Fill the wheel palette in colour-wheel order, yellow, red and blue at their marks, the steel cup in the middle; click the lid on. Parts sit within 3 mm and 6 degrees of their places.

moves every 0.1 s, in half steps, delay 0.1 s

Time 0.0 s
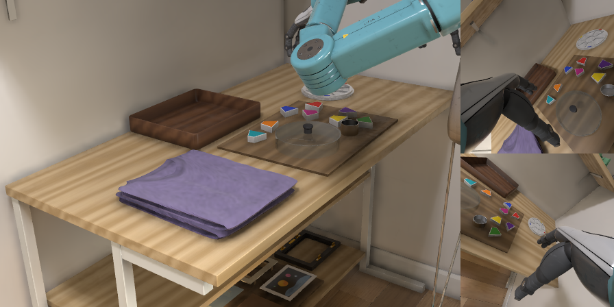C524 R639616681500600500438500578096t515488623i521606624m504606625e714609666 L545606636500600500562500422096t515512623i521394624m504394625e541589553

hold
B502500504
B506502516
B511504531
B517506545
B521507556
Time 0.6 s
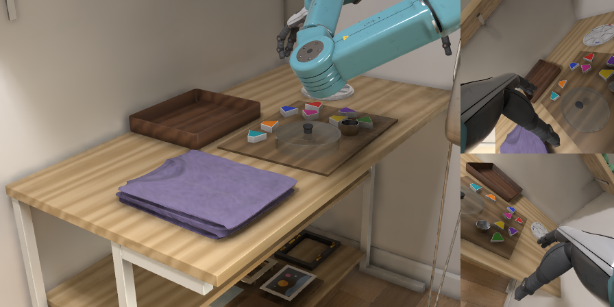C524 R629616681500600500433500574096t515488623i521606624m504606625e707609670 L538606630500600500567500426096t515512623i521394624m504394625e540589549

B524508564
B525509568
B525510569
B524509566
B522508559
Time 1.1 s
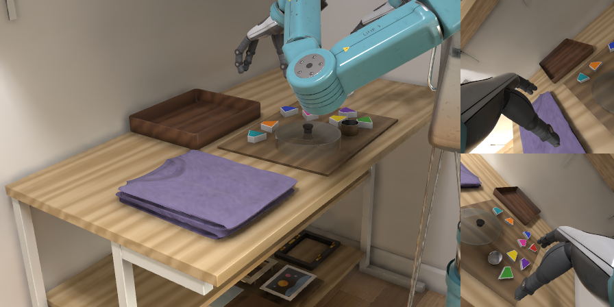C524 R589616676500600500416500555096t515488623i521606624m504606625e669609685 L514606604500600500584500445096t515512623i521394624m504394625e536589526

B518506550
B513505538
B508503523
B504501509
B504499510
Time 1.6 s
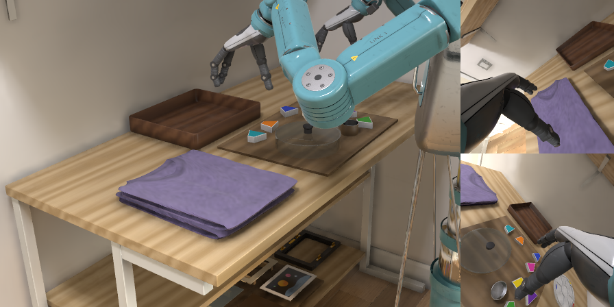C524 R566616668500600500409500542096t515488623i521606624m504606625e641609689 L503606586500600500591500458096t515512623i521394624m504394625e537589510

B508498522
B515498538
B520498551
B524497561
B526497567
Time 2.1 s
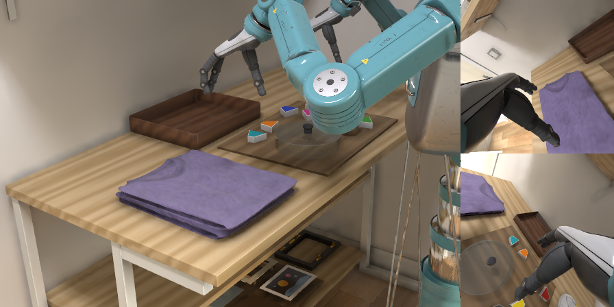C524 R549616662500600500404500529096t515488623i521606624m504606625e624609692 L497606572500600500596500471096t515512623i521394624m504394625e540589503

B527497570
B526497568
B524497562
B521497553
B516498542
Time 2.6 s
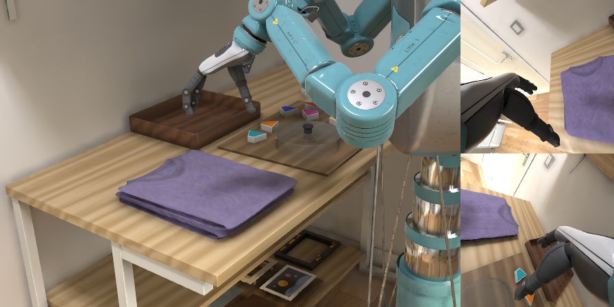C524 R518616644500600500400500504096t515488623i521606624m504606625e582609692 L491606544500600500600500496096t515512623i521394624m504394625e551589487

B510499528
B504500512
hold
hold
hold
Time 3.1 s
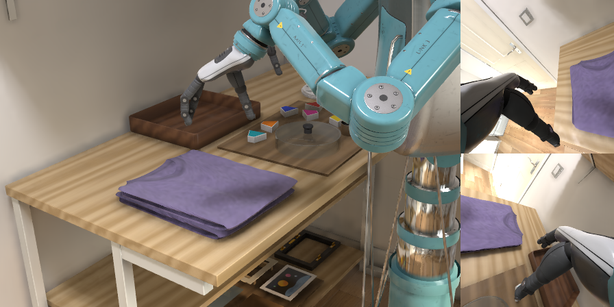C524 R511616638500600500400500497096t515488623i521606624m504606625e568609689 L491606536500600500600500503096t515512623i521394624m504394625e555589482

hold
hold
hold
R500518516500482500500t500501501i500499501m500498500 L504502491
R502538533500460500500t500507501i500493501m500493500 L508504477
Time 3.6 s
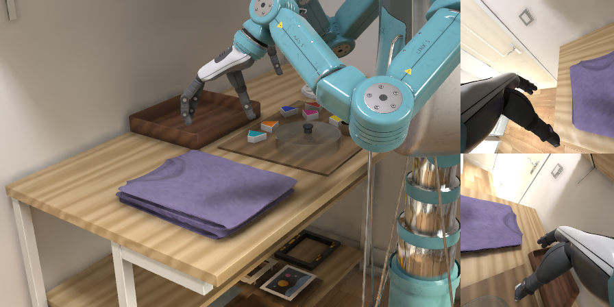C524 R511617638500600500400500495096t515488623i521606624m504606625e568609689 L491606535500600500600500503096t515512623i521394624m504394625e555589483

R503558552500440500500t500511501i500488501m500488500 L514508460
R505570563500428500500t500515501i500486501m500488500 L520512443
R503578569498422500500t500513500i500488500m500488500 L526516428
R501582568498422500500t500505500i500498500m500498500e540448547 L529518419
R500592566500430502500t501517500i500490500m500493500e517476521 L530518413
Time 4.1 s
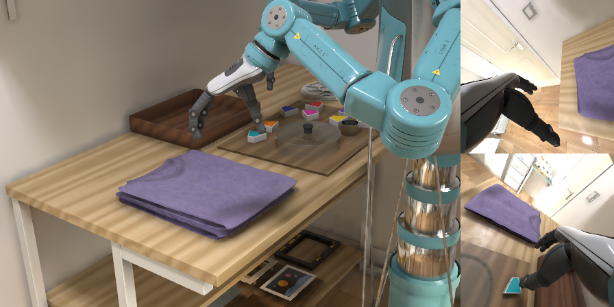C524 R512634653501600501421501438069t515505624i521588626m504590625e587598709 L497609521500600500600500503096t515512623i521394624m504394625e566587473

R500600556500440502500t500502500i500498500m500496500e500502500 L531520409
R500590531500462500500t500512500i500494500 L533520411
R499568510t499494500i500503500 L530516415
R502538500 L527514424
L522514436
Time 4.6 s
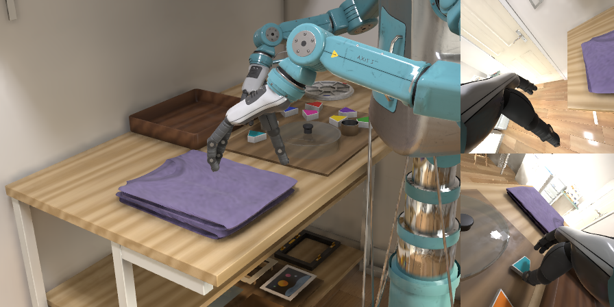C524 R512656663501600500448500414058t515512625i521584626m504586625e588598709 L505614498500600500600500503096t515512623i521394624m504394625e588575458

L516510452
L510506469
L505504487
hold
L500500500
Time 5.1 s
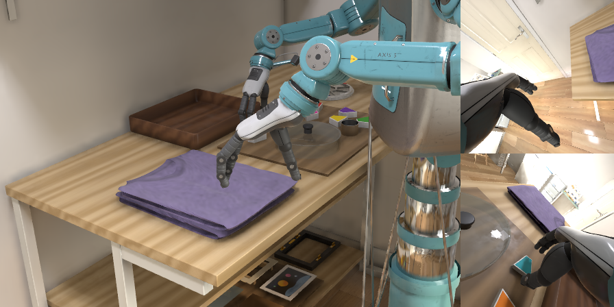C524 R512657663500600500448500415064t515508625i521586626m504586625e588599709 L509616489500600500600500503096t515512623i521394624m504394625e597561454

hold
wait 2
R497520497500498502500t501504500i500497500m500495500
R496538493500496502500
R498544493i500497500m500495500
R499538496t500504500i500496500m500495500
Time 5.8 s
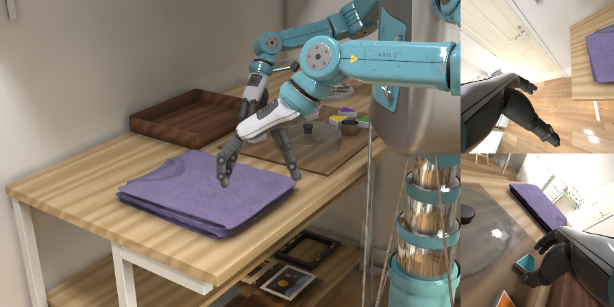C524 R511662662500600500449500414057t515511625i521584626m504582625e587601707 L509616489500600500600500503096t515512623i521394624m504394625e597561454

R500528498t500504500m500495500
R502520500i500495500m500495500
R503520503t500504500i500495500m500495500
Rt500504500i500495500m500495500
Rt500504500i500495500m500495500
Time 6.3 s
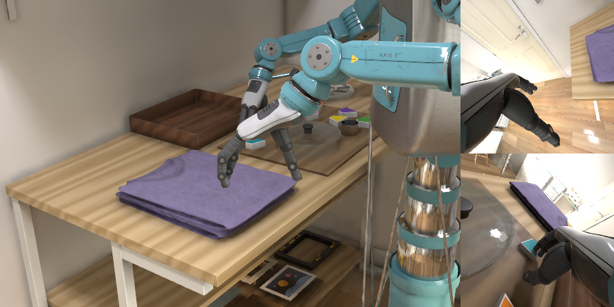C524 R511665661498600498449497414046t515516625i522579625m504574625e587603705 L509616489500600500600500503096t515512623i521394624m504394625e597561454

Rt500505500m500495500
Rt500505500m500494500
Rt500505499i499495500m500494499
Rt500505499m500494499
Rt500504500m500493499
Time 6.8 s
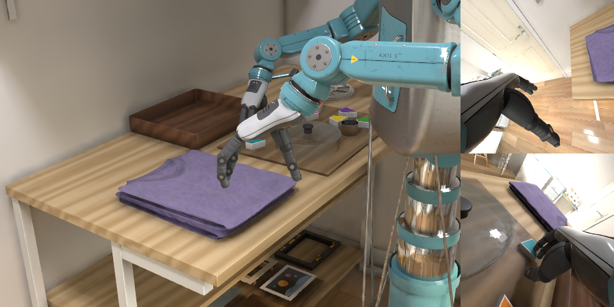C524 R510665661498600498449497414036t516523624i522578625m504569626e587603705 L509616489500600500600500503096t515512623i521394624m504394625e597561454

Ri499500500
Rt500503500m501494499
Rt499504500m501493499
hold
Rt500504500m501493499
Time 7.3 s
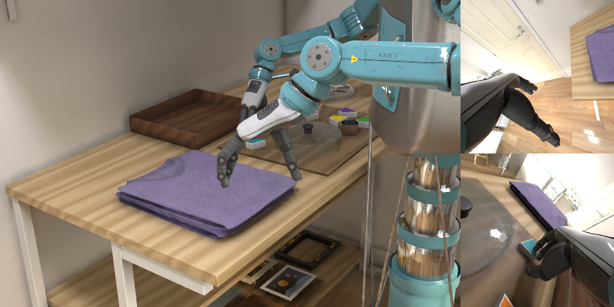C524 R510665661498600498449497414028t515528624i522578625m504565626e587603705 L509616489500600500600500503096t515512623i521394624m504394625e597561454

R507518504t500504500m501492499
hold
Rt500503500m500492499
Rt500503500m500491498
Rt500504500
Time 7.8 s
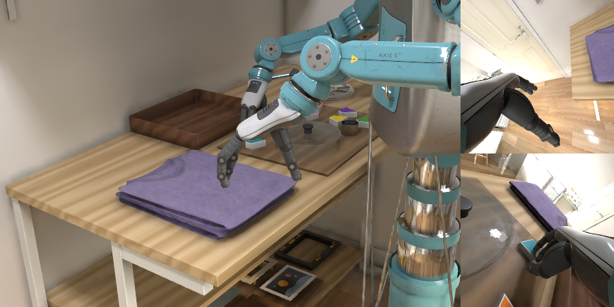C524 R510665661498600498449497414020t515533624i522577624m504558626e587603705 L509616489500600500600500503096t515512623i521394624m504394625e597561454

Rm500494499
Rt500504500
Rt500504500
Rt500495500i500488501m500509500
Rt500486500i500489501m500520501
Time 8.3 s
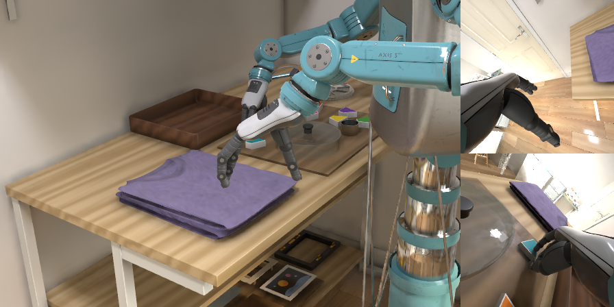C524 R511665661498600498449497414011t515538624i521578624m504551625e587603705 L509616489500600500600500503096t515512623i521394624m504394625e597561454

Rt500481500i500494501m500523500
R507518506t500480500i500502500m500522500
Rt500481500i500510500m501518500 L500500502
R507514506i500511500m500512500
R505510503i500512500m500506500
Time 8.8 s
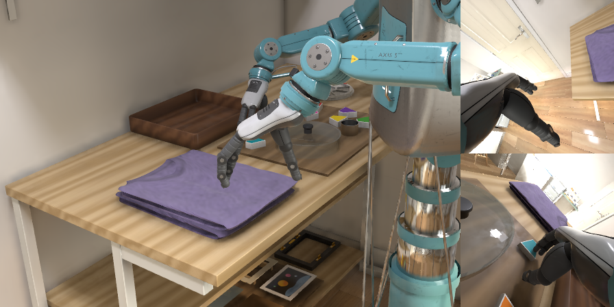C524 R511665661498600498449497414054t515512625i521578625m504583626e587603705 L509616489500600500600500503096t515512623i521394624m504394625e597561454

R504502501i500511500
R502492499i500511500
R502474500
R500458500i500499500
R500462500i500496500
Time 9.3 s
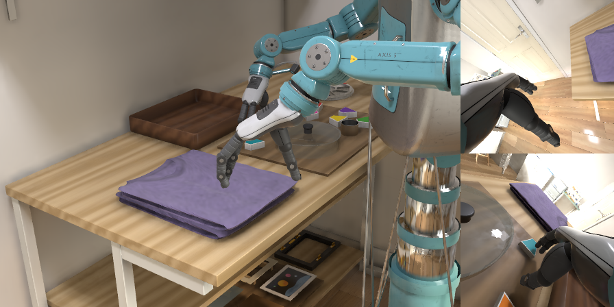C524 R511661661500600500449500414067t515507625i521591625m504586625e587602706 L509616489500600500600500503096t515512623i521394624m504394625e597561454

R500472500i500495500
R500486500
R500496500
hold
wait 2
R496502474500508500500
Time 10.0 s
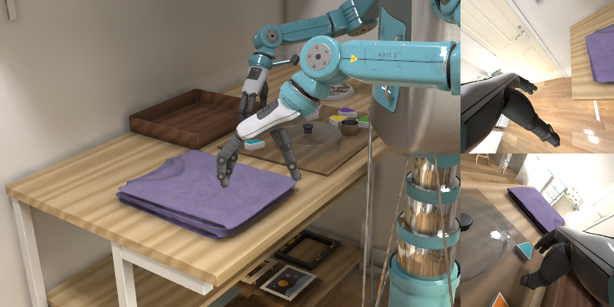C524 R511656661500600500449500414064t515507625i521586625m504586625e587599708 L509616489500600500600500503096t515512623i521394624m504394625e597561454

R490504448500518500500
R489504437500522500500
R491502444500520500500
R496500466
hold
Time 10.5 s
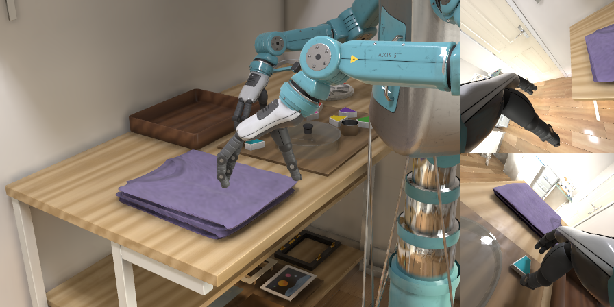C524 R509657649500600500437500422064t515507625i521586625m504586625e586604703 L509616489500600500600500503096t515512623i521394624m504394625e597561454

hold
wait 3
R500502500
hold
R500502500
hold
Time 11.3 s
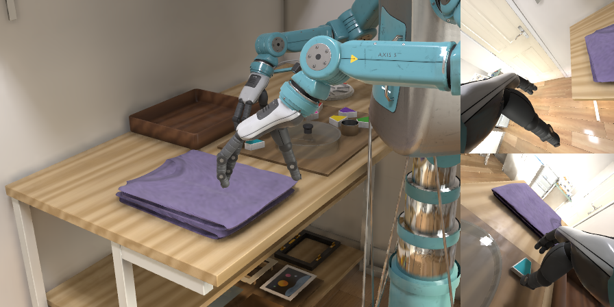C524 R509657648500600500437500422064t515507625i521586625m504586625e585605702 L509616489500600500600500503096t515512623i521394624m504394625e597561454

hold
R500520500500502500500t500502500i500498500m500497500
R500538500t500504500i500495500m500495500
R500542500t500504500m500495500
R500538500t500504500i500495500m500495500
R500528500t500504500i500495500m500495500
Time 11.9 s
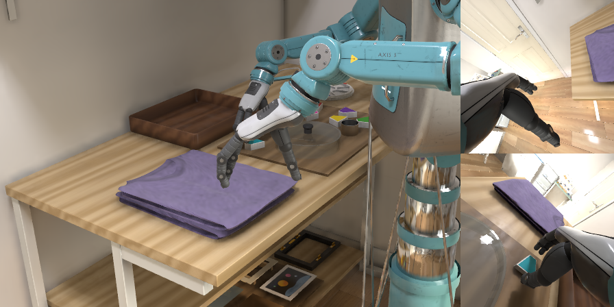C524 R509663648500600500436500423057t515510625i521582625m504582626e586607701 L509616489500600500600500503096t515512623i521394624m504394625e597561454

R500516500t500504500i500495500m500495500
R500506500t500504500i500495500m500495500
R500502500t500504500i500495500m500495500
Rt500504500i500495500m500495500
Rt500504500i500495500m500494500
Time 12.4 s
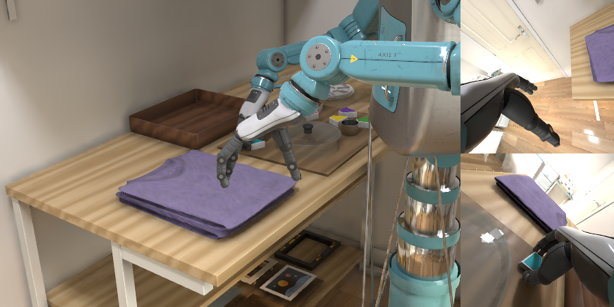C524 R509667648500600500436500423044t516516625i521575626m504574626e586608699 L509616489500600500600500503096t515512623i521394624m504394625e597561454

Rt500505500i500495500m500494500
Rt499500500i500494500m500499500
Rt500504499i500498499m500499499
Rt500511498i500495498m500497498
Rt501518497i500492498m500495498
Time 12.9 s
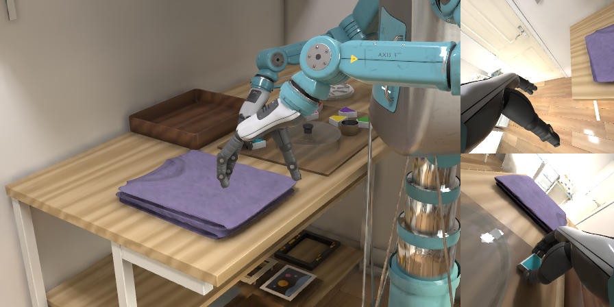C524 R509667648500600500436500423038t515516625i521569626m504570626e586608699 L509616489500600500600500503096t515512623i521394624m504394625e597561454

Rt501517497i500491498m500494498
R500496500t501517497i499490498
R500472500
R501446504500504500500
R514428526500524500500
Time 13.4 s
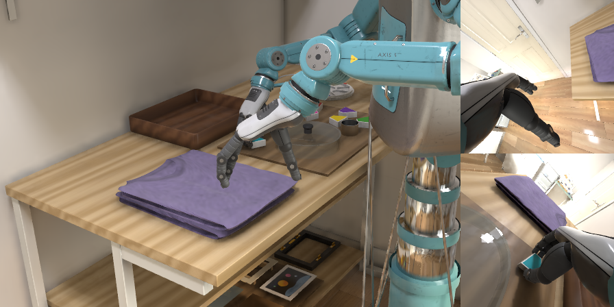C524 R509665648500600500436500423036t515519624i521570625m504570625e586608700 L509616489500600500600500503096t515512623i521394624m504394625e597561454

R528428552500546500500e556466539
R540450572499562498500e579472532
R543476581498572500500e589484516
R544492585500576500500e594500495
R544498587500578500500
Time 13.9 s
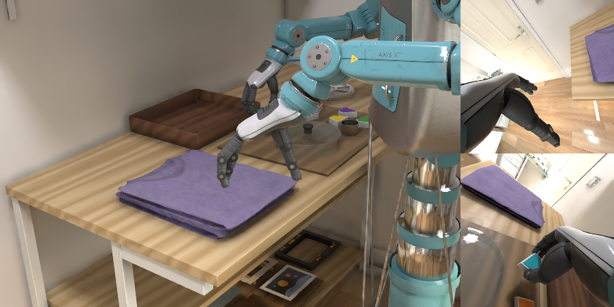C524 R517650663500600500410500457036t515519624i521570625m504570625e602601708 L509616489500600500600500503096t515512623i521394624m504394625e597561454

R546502588500578498500
R548502588502578499500
R548502588502578499500
R546504588502580499500
R546504588500580498500
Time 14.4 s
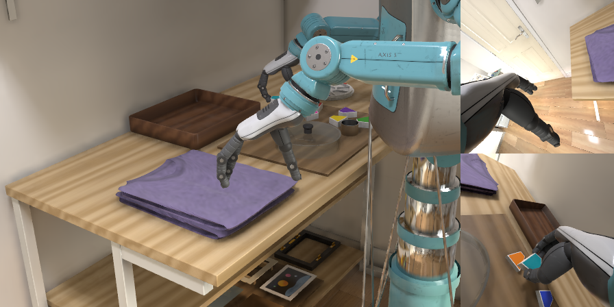C524 R528649686500600499404500528036t515519624i521570625m504570625e623606699 L509616489500600500600500503096t515512623i521394624m504394625e597561454

R548504588500578498500
R548504588500578498500
R546504586500578498500
R546504586500578498500e478526474
R546504586500578498500e469522484
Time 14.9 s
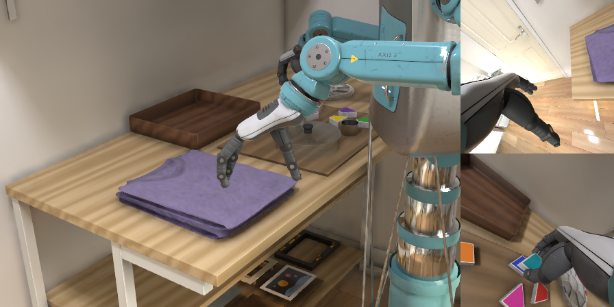C524 R540650710499600499447500585036t515519624i521570625m504570625e626614686 L509616489500600500600500503096t515512623i521394624m504394625e597561454

R546504586500578498500
R546504586500578498500
R546504586500578498500
R544504585500578498500
R544504585500578498500e436498525
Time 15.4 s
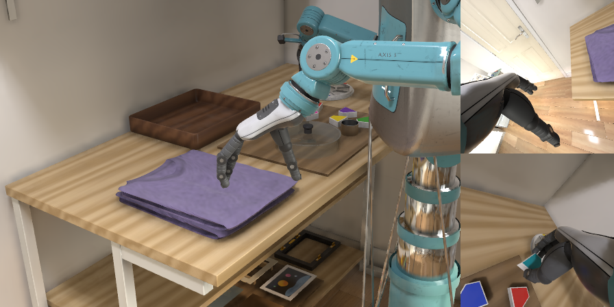C524 R553650734499600500516500599036t515519624i521570625m504570625e616619683 L509616489500600500600500503096t515512623i521394624m504394625e597561454

R544508585499578498500e436490533
R544520585499576498500
R541536576500568498500
R526550546500544498500
R510554517500518498500
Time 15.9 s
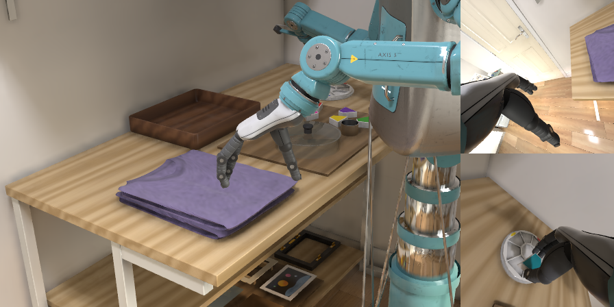C524 R564654757499600500576501565036t515519624i521570625m504570625e598616691 L509616489500600500600500503096t515512623i521394624m504394625e597561454

R501540502
R499520498500500500500
hold
hold
hold
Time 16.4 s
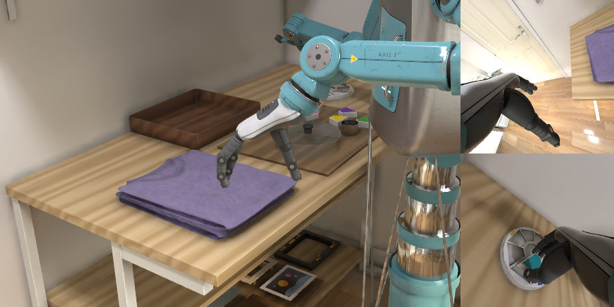C524 R565662759500600500581500558036t515519624i521570625m504570625e595616691 L509616489500600500600500503096t515512623i521394624m504394625e597561454

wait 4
R498500500
R496500501498498501500
R494502500497498505500
R494506500496500507500
R496510499496500507500
R498510500494500507500
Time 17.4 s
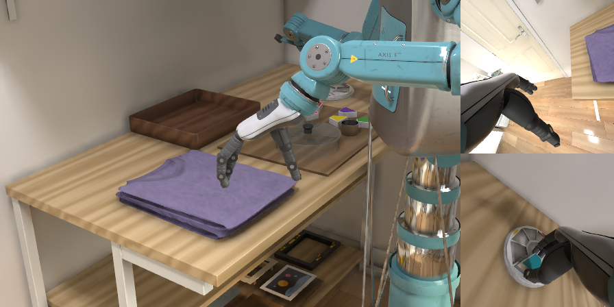C524 R564663759496600498581505559036t515519624i521570625m504570625e594616691 L509616489500600500600500503096t515512623i521394624m504394625e597561454

R502512500494500507500
R502512500
R502512500
R503508503
R507504504
